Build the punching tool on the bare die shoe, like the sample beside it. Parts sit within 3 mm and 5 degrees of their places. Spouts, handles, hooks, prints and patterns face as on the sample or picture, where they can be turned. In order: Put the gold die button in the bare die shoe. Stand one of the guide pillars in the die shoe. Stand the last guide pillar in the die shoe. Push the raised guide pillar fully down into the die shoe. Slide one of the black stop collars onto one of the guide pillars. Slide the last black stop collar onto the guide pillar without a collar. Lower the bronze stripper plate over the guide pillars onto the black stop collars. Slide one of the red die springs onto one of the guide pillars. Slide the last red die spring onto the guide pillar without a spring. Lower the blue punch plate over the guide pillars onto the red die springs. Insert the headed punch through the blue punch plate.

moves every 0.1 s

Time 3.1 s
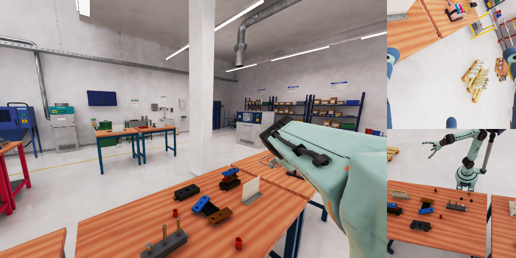C509 R589548362564549560577458452142t500418647i571541647m429541647e524524240 E463510

hold
E501502
E502506
E503508
hold
hold
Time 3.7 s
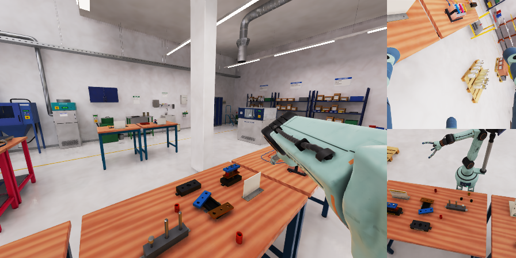C511 R590548361564549559577458451142t500418647i571541647m429541647e524524240 E464511

hold
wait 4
R493503502498497499500t500511500i491495500m509495500
R484507504495493499500t500512500i490494500m510494500
R476511505493489498500t500511500i491495500m509495500
R471513506492486497500t500507499i491495499m509495499
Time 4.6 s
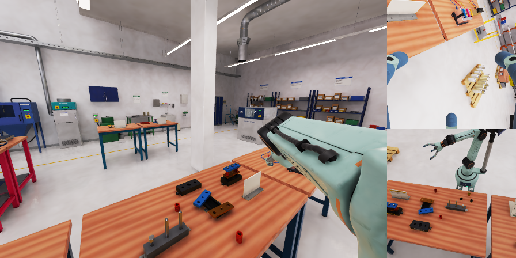C511 R585550362561551561579455459127t500429647i562536647m438536647e526523238 E464512

R467514506491484497500t500506500i491495500m509495500
R466514505491484497500t500505500i491495500m509495500
R466514505491484497500t500506500i490494500m510494500
R466514505492484497500t500507500i490494500m510494500
R466513505493484497500t500508500i490494500m510494500
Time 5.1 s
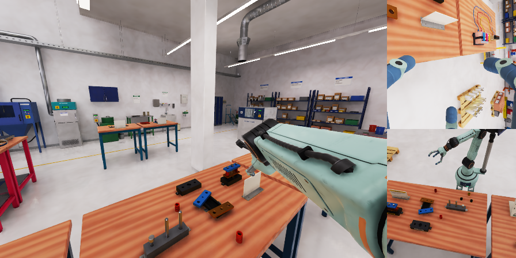C511 R567558365545558568583445491100t500438647i549528647m452528647e530523235 E464511

R467512504493483496500t500508500i490494500m510494500
R466513503492483496500t500508500i490494500m510494500
R466512502493483496500t500508500i489494500m510494500
R466511501493483496500t500508500i489494500m511494500
R466511499494483496500t500511500i495497500m505497500
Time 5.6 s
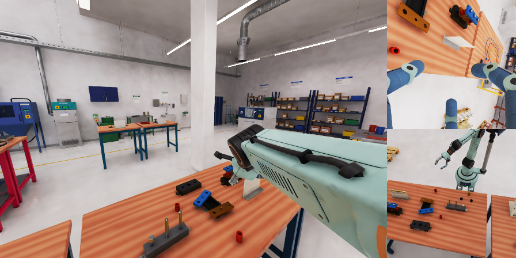C511 R545565367526565571574439528065t500452647i532518647m468519647e536523235 E464512

R467512499494483496500t500512500i495497500m505497500
R467513498494483496500t500512500
R467515498494483496500t500503499i493496498m507496498
R468516498494483496500t500512496i482490493m518490493
R468516498494483496500t500504499i496498499m504498499
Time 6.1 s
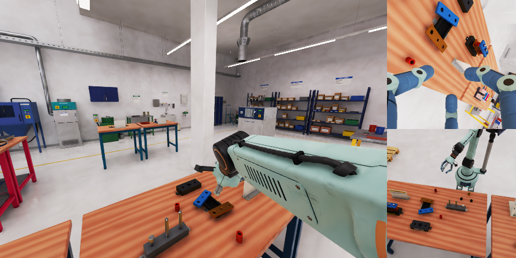C511 R527573366510572569555439556040t500466646i522513645m478513645e540522238 E464512

R468514499494483496500t500512497i491495496m509495496
R469513500495483495500t500498502i510506503m490506503
R470512501495483495500i509505503m491505503
R471515502495483495500
R472518503495483495500
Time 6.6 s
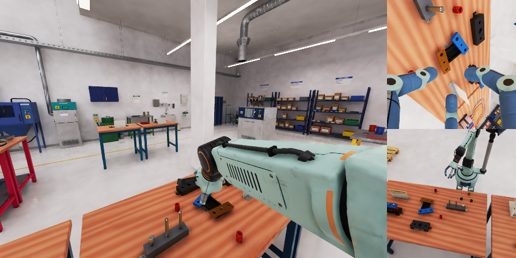C511 R509581366496578562528441576044t500470646i525515646m474515646e541521245 E464511

R475520505494483494500
R478523506494483494500
R481524506495484494500
R483524506495484494500
R483525506495483494500
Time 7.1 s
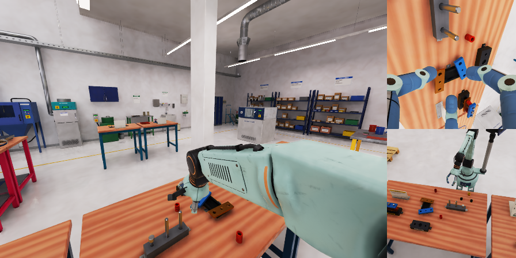C511 R498592369488585552499447585046t500469646i527515647m473516647e537521258 E464512

R483525506495484494500
R484524504495484495500
R485523503496485496500
R489518503497488497500
R492512502498492498500
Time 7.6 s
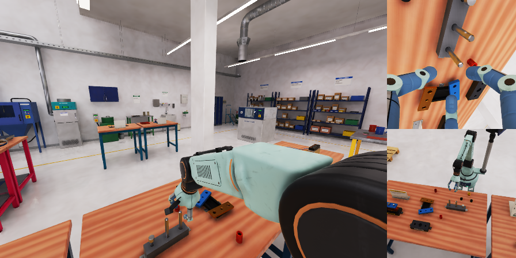C511 R489607371483591539466457584046t500469646i527515647m473516647e532522270 E464512

R496506501499496499500
R499501500
hold
hold
E500502
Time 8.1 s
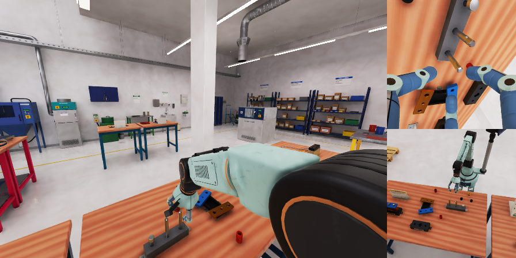C511 R488608371482591537463459583046t500469646i527515647m473516647e532523271 E464512

E507518
E519547
E532581
E542606
E546616
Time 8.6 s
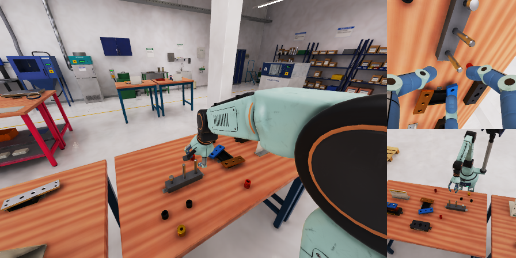C532 R508600372488591540475459587046t500469646i527515647m473516647e538514267 E472532

E543606
E532580
hold
hold
hold
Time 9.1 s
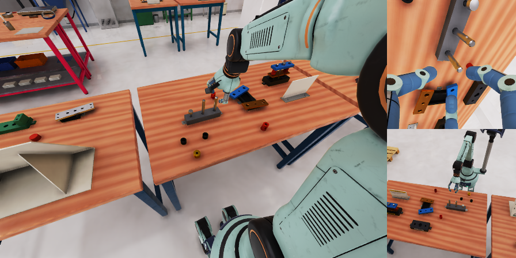C551 R527593373493591541487459590046t500469646i527515647m473516647e543507265 E480551

hold
hold
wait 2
R496506492500496499500
R491513482500492498500
R485519472499488496500
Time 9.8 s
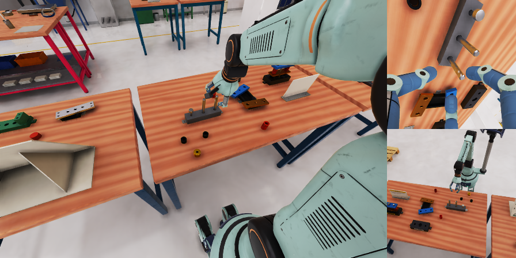C551 R525595369492591541481459589046t500469646i527515647m473516647e543507263 E480552

R482524466498485495500
R482525465496484495500
R482525466493484495500
R482523467493484495500
R482524467493484495500
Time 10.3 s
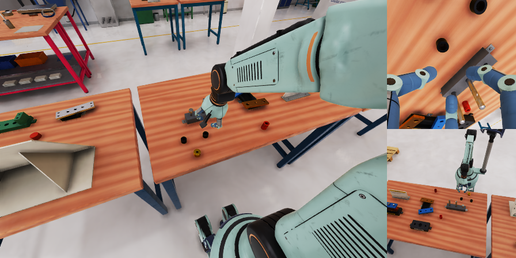C551 R514610349491595529449470581046t500469646i527515647m473516647e544506258 E480552

R481524465494484496500
R480526464495483496500
R482525465497484497500
R483524467498485498500
R487517475499488499500
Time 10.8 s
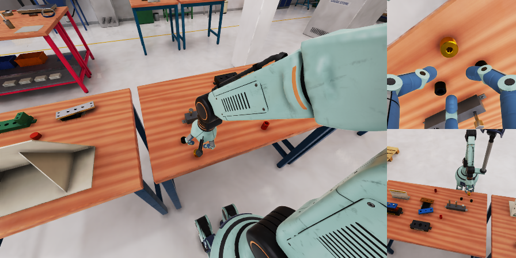C551 R505622331490597521427479565046t500469646i527515647m473516647e545506259 E480552

R491512483500491500500
R495506491
hold
R500500500499500500500
hold
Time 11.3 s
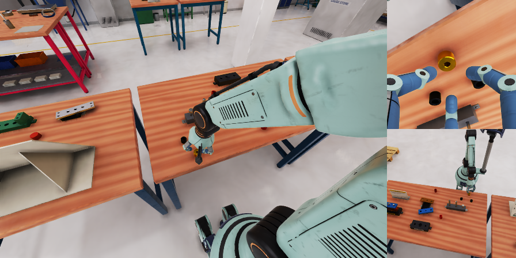C551 R502626326489597520422479559046t500469646i527515647m473516647e545506259 E480552

hold
R500507499
R500515499499500499500
R500520499498500499500
R501523499498500499500
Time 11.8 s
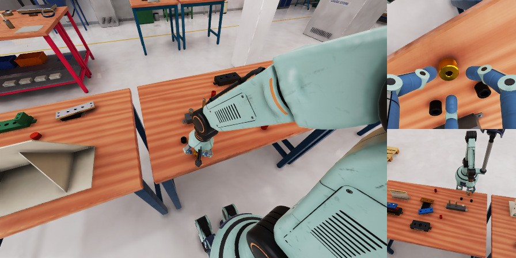C551 R503633326490598518422481560046t500469646i527515647m473516647e542507263 E480552

R501519499
R500513499t500506500i495497500m505497500
R500507500t500512500i489494500m511494500
R500503500t500512500
Rt500503499i495497498m505497498
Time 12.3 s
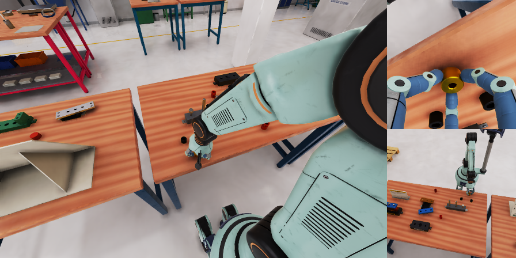C551 R503638326490598517422482560029t500478647i519511647m480512647e539508268 E480552

Rt500507496i489493494m511493494
Rt500514492i481488488m520488488
Rt500518491i478487486m523487486
R500500500i478488487m522488487
hold
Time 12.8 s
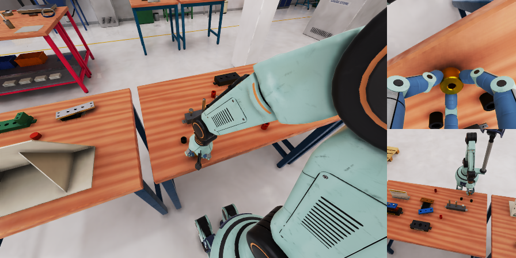C551 R503638325490598517422482560025t500479645i518510645m482510645e539508269 E480552

hold
R500498500i479488488
R500495500
R500490500
R500485500
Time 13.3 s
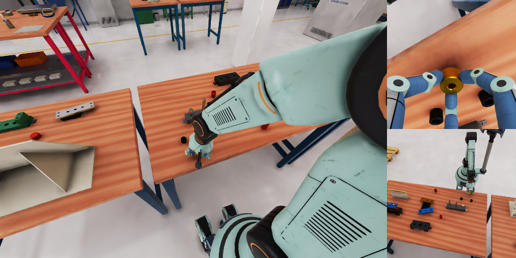C551 R503635325490598517422482560025t500479645i518510645m482510645e540508267 E480552

R500480500
R500478500
R500480500
R500486500499500500500
hold
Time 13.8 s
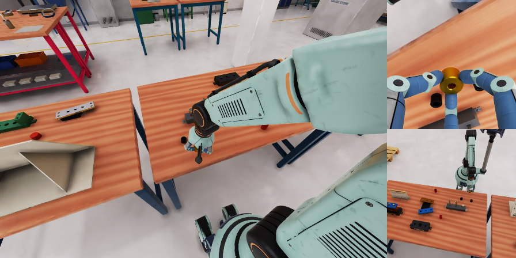C551 R503626325490598517422482560025t500479645i518510645m482510645e544506260 E480552

R500498500
hold
hold
hold
R500495501e500495500
R500487501e500487500
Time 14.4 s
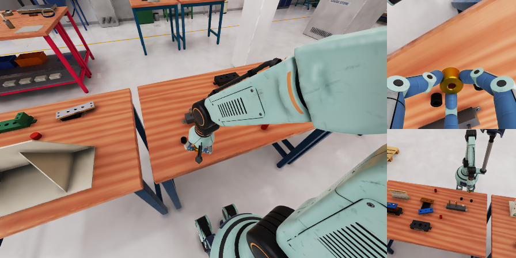C551 R503625326490598516422482560025t500479645i518510645m482510645e544506259 E480552

R499479502501500500500e500480499
R499474502e501477498
R500474501e501477498
R500478500e499478501
R500480500e498477503
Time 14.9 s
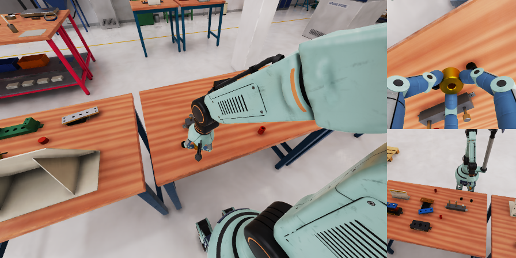C551 R502623327490598517422481560025t500479645i518510645m482510645e545506259 E480552

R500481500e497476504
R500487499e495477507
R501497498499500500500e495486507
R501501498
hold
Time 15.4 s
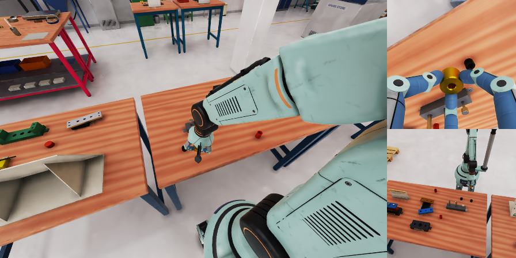C551 R503628326490598516422482560025t500479645i518510645m482510645e543505261 E480552

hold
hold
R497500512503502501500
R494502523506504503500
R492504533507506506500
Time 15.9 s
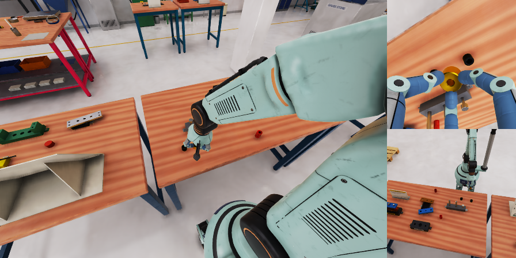C551 R501627331489597521424478561005t500488641i508504641m492505640e541506264 E480552

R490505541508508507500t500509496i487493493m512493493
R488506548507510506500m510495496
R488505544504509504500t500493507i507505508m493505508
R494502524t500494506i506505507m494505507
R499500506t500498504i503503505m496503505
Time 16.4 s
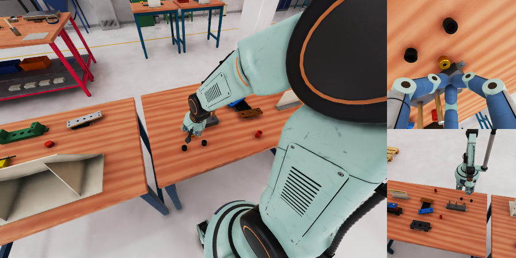C551 R496630352484594531435466568004t500488644i508504644m492504643e535509278 E480552

Rt500504501i498499502m501500502
Rt500505500i496498500m503498500
Rt500505500i495497500m504498500
R500501501t500494500i506504500m495503500
R500504504499503501500t500481500i517510500m484510500
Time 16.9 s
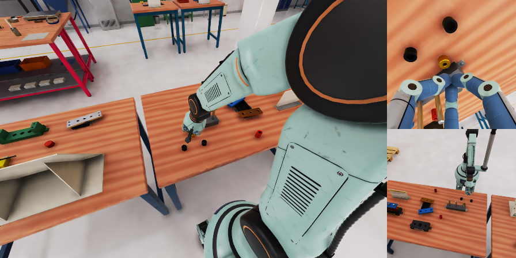C551 R496630352484593532436466568003t500490647i508504647m491505647e535509278 E480552

R501508508498507501500t500479500i519511500m482511500
R501513512497511502500m486508500
R501517515496513503500
R501519517496514503500
R501519518496515503500
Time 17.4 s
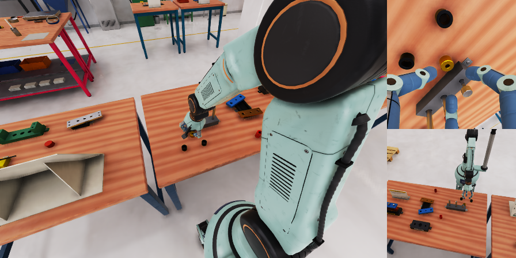C551 R496637358486595529450468581045t500469647i526515647m474515646e531513288 E480552

R501518517496515503500
R502516515496513502500
R501512511497510501500
R501508508499507501500
R500504504
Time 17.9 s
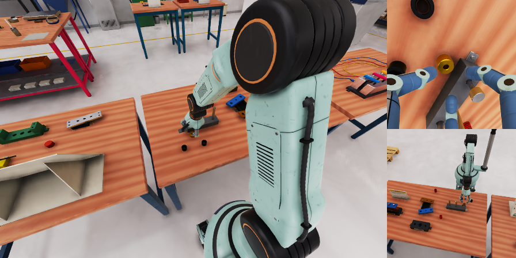C551 R497645366489596525472473592046t500469647i527515647m473516646e527519298 E480552

R500501501500501500500
hold
hold
R500507500499500500500
R500515500497500499500
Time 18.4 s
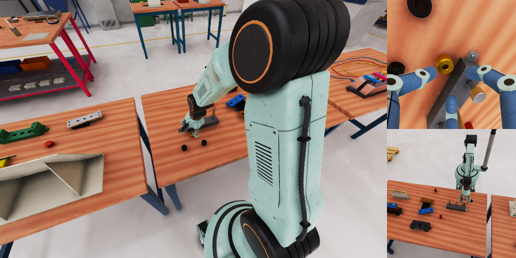C551 R497647367489596525474473593046t500469647i527515647m473516646e527519300 E480552

R499522501496500498500
R499524501497500498500
R500520501498500499500
R500513500498500500500t500506500i494496500m505497500
R500508500t500512500i489493500m510494500
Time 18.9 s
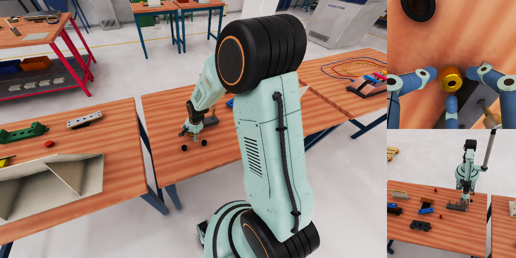C551 R497657367492598520473479594046t500469647i527515647m473516646e524526308 E480552

Rt500512500m510494500
Rt500505500i494497499m504497500
R500500500t500503498i494497497m504498498
Rt500510495i485491492m514492493
Rt500518491i477487486m523488487
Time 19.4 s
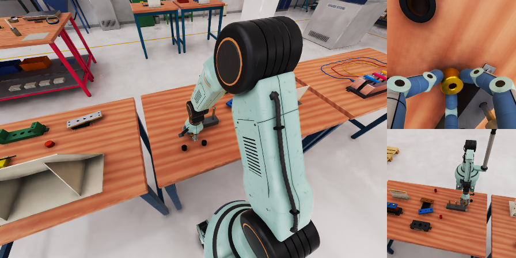C551 R497659367492598519473479594027t500479646i518510647m480511647e523526308 E480552

Rt500519490i476486484m525487485
Ri476486485m524487486
Rt500518491
R500499500
R500497500
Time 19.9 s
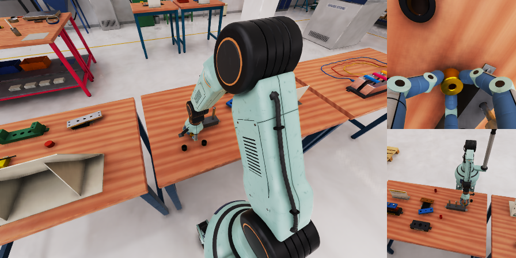C551 R497659367492598519473479594025t500480646i517510646m481511646e523526308 E480552

R500495500
R500491500
R500485500
R500479499
R500478499
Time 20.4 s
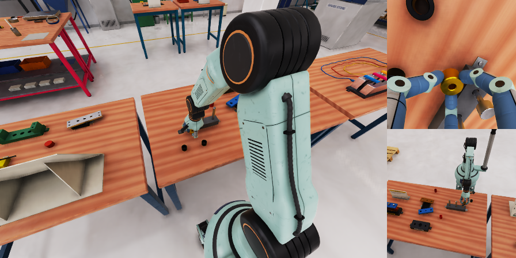C551 R497651366492598519473479594025t500480646i517510646m481511646e525523304 E480552

R500482500
R500487500
R500493500
hold
Ri478486486m524488486
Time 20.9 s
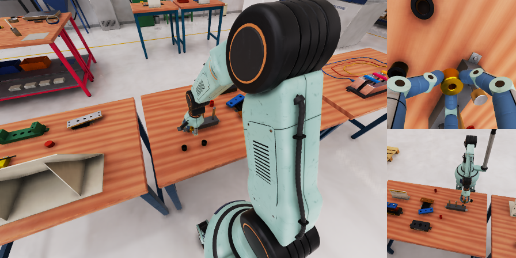C551 R497646366492598519473479594025t500480646i517510646m481511646e526520301 E480552

hold
R500498501
R499489503501499500500
R497480508503499501500
R493476520506499502500
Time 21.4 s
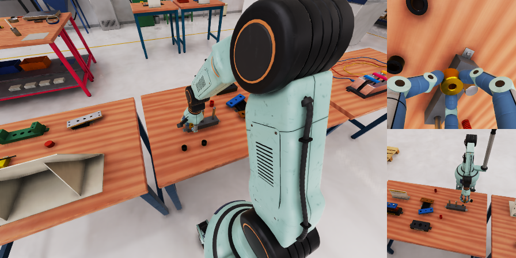C551 R496642368491597521473477593025t500480646i517510646m481511646e527519298 E480552

R488478532509499503500
R485486542508499503500
R483495546505499502500
R483503548500498499500
R483508548496498497500
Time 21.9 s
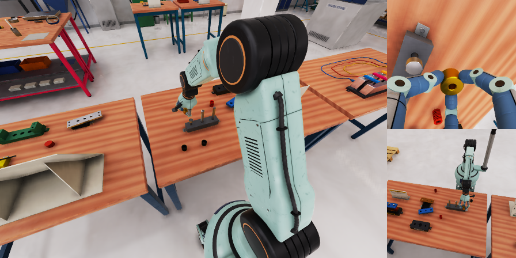C551 R487637394488595528470469591025t500480646i517510646m481511646e524525307 E480552

R484513544492499496500
R486515539491499496500
R489513530493499497500
R492508521495499498500
R496503510
